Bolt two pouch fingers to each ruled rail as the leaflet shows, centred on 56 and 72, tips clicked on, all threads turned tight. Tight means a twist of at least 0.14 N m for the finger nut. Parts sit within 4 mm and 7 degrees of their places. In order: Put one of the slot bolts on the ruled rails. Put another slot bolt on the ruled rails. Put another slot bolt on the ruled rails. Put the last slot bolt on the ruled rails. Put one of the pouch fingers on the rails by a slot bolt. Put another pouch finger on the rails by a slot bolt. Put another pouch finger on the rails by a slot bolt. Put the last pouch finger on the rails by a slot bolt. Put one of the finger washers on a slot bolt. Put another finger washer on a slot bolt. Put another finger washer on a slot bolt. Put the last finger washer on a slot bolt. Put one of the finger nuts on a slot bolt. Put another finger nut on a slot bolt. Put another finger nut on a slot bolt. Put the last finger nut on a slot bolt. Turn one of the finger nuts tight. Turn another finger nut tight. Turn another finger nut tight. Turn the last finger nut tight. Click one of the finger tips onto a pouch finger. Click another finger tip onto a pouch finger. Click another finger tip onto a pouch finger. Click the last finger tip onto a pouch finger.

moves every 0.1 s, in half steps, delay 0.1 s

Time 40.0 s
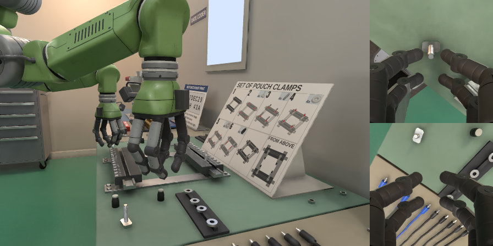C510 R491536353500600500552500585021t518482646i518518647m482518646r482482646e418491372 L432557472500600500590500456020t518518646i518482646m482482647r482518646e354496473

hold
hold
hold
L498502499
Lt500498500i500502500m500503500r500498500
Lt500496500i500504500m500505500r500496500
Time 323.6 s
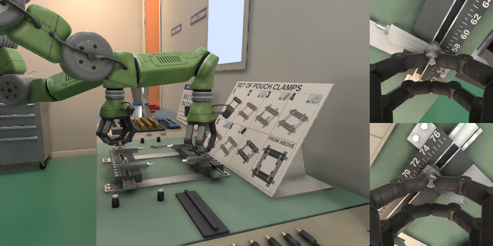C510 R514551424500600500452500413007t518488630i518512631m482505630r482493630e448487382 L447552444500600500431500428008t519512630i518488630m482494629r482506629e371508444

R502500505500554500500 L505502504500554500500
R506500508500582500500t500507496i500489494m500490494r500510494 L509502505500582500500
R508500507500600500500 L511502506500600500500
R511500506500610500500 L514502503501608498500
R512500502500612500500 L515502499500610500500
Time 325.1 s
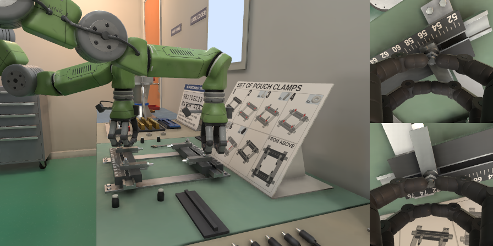C510 R522551422500600500502500600007t518488630i518512631m482505630r482493630e455478383 L454552440500600500527500596007t519512630i518488631m482494629r482506629e377500444

R489500483501610498500 L488502487501612498500
R486500485501610498500 L485502488501610498500
R484502486500612500500 L482502491500610500500
R482502490500612500500 L481502493500612500500
R481500493500612500500e494502498 L482502498500612500500
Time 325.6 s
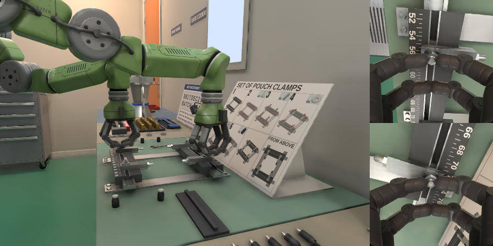C510 R520551419500600500580500560007t518488630i518512631m482505630r482493630e453477381 L452552437500600500592500538007t519512630i518488631m482494629r482506629e374498443

R479500495500610500500 L481502500500610500500
R479502499500610500500 L482502504500610500500
R480502503500612500500 L483502507500612500500
R481502506500612500500 L484502509500612500500
R482502509500612500500 L487502512500610500500
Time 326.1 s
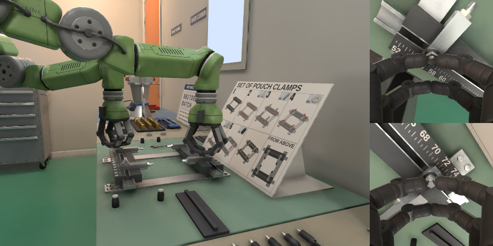C510 R516551419500600500590500455007t518489630i518512631m482505630r482493630e449477379 L447552438500600500575500434008t519512630i518488630m482494629r482506629e370494444

R483502511500610500500 L491502514500610500500
R487502512500610500500 L493502514500612500500
R490502516500610500500 L497502516500612500500
R492502516500608500500e512496515 L498502516500608500500
R495502513500594500500 L502502513500592500500
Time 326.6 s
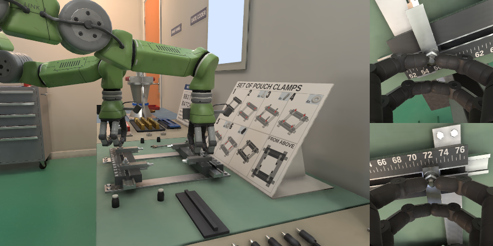C510 R513551422500600500521500402007t518489630i518512631m482505630r482493630e448473381 L446552441501600500495500400007t519512630i518488630m482494629r482506629e367491444

R497500509500574500500e518474515 L503502510500572500500e513500500
R497500503500542500500 L501502504500542500500
hold
L496502499502502501500
hold
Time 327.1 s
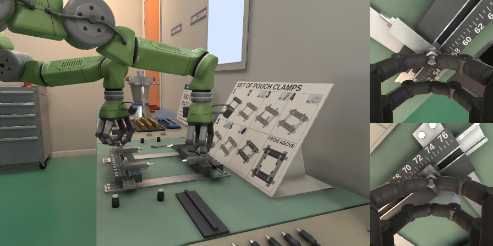C510 R513551424500600500467500406007t518488630i518512631m482505630r482493630e449470382 L447552444501600499444500417007t519512630i518488630m482494629r482506629e368490444

L498502499
Rt500505498i500491495m500492496r500508496 Lt500495498i500509495m500507496r500493496
Rt500502499i500497498m500497498r500503498 Lt500498500i500503499m500502499r500498499
R496502499t500499500i500501500m500501500r500499500 Lt500501500i500499500m500499500r500501500
Rt500498500 Lt500502500
Rt500497500i500503500m500502500r500498500 Lt500503500i500498500m500498500r500502500
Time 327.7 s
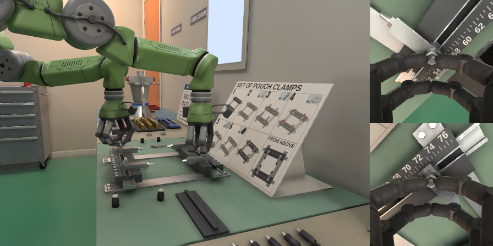C510 R513551424500600500468500405008t518488630i518512631m482506631r482493630e449470383 L447552444500600500444500417008t519512630i518488631m482494630r482507629e368490444

Rt500497500i500503500m500502499r500498499 Lt500503500i500497500m500498500r500502500
Rt500495500i500506500m500507500r500493500 Lt500505500i500494500m500493500r500507500
Rt500495500i500506500m500511500r500490500 Lt500505500i500493500m500490500r500509500
Rt500497500i500503500 Lt500503500i500497500m500491501r500508501
Ri500501500 Lr500505501
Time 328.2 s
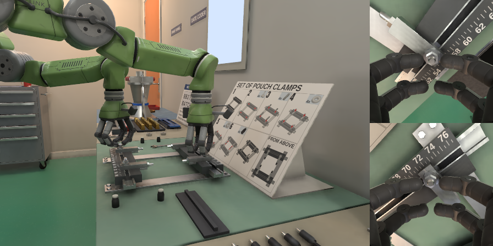C510 R513552424500600500468500405019t518482630i518517631m482512630r482486630e449471383 L446552444500600500445500417020t519518630i518482631m482487630r482513629e368490444

Rm500503500 Lr500503501
hold
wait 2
R497498497502496501500 L496500499500496500500
R496498494500474500500e508512501 L495500496500474500500e508496501
R495498490500446500500 L494500492500446500500
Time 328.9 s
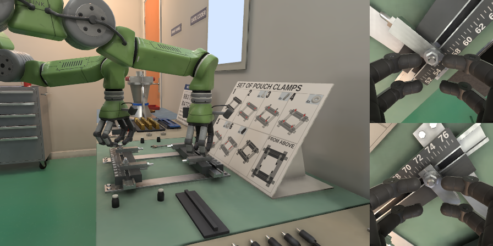C510 R513552424500600500469500405021t518481630i518519631m482519630r482481630e449471382 L446552444500600500445500416022t519519630i518481631m482482631r482518631e368490444

R495500485500418500500 L494500487500418500500
R498500482500400500500 L495500483500400500500
R502500482500392500500 L498500480500392500500
R504500482500390500500 L502500482500390500500
R507500486500388500500e513514498 L505500485500388500500e513510498
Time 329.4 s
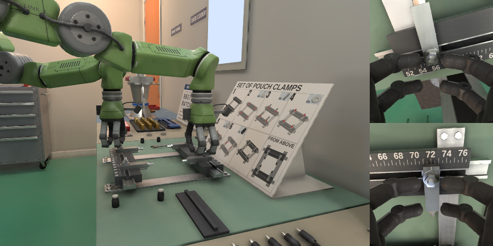C510 R514551421500600500540500409021t518481630i518519631m482519630r482481630e448475380 L446552441500600500516500401022t519519630i518481631m482482631r482518631e368492444

R508500488500388500500e514506503 L507500486500388500500e520514498
R510498489500390500500 L508500488500388500500
R513498492500390500500 L512498489500390500500
R514498496500390500500 L513500492500390500500
R513500500500388500500 L514502496500390500500
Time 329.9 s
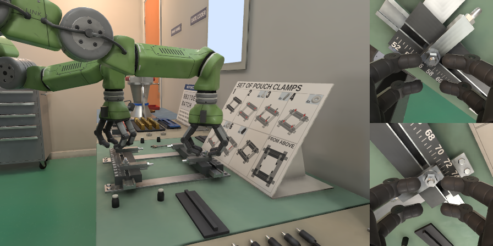C510 R517552418500600500599500485021t518481630i518519631m482519630r482481630e450477379 L448552437500600500592500461022t519519630i518481631m482482631r482518631e371495444

R511498504500388500500 L515502501500388500500
R511500506500390500500 L514500503500388500500
R509498510500390500500 L513500507500388500500
R507498511500388500500 L509500510500390500500
R504498514500388500500 L509500512500390500500
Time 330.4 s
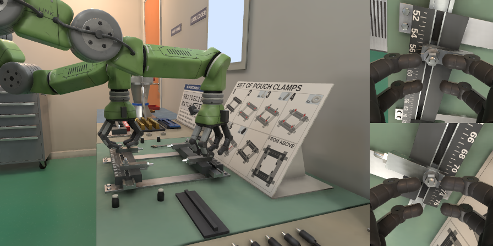C510 R521552420500600500566500575021t518481630i518519631m482519630r482481630e454477381 L453552438500600500582500557022t519519630i518481631m482482631r482518631e375499443

R501498515500390500500 L506500513500390500500
R497498516501390498500 L503500516500388500500
R493498514501388498500 L500500517500388500500
R489500513500388500500 L497500516500390500500e510502501
R487498512500390500500e507504511 L493500514500390500500e508494501
